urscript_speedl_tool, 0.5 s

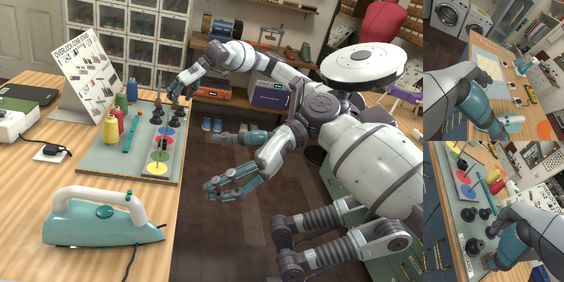R -40 558 1261, -22 96 18, -76 -5 -64, 57, tips 22 17 153, 34 93 155, 9 97 155. L 73 360 521, -89 43 14, 4 -22 97, 119, tips 21 14 152, 30 -130 154, 6 -130 154. Base. Camera 1523, 9 51 85, 98 -18 0

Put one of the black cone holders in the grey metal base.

speedl(in_tool([0.000, -0.001, 0.001, 0.00, 0.00, 0.00]), a=5) # right
rq_move(191) # right
set_thumb([0.001, 0.022, -0.003]) # right
set_index([-0.001, -0.014, -0.002]) # right
set_middle([0.000, -0.013, -0.002]) # right
speedl(in_tool([0.000, 0.000, 0.000, 0.00, 0.00, 0.00]), a=5) # left
rq_move(0) # left
set_thumb([0.000, 0.000, 0.000]) # left
set_index([0.000, 0.000, 0.000]) # left
set_middle([0.000, 0.000, 0.000]) # left
set_base([0.000, 0.000, 0.000])
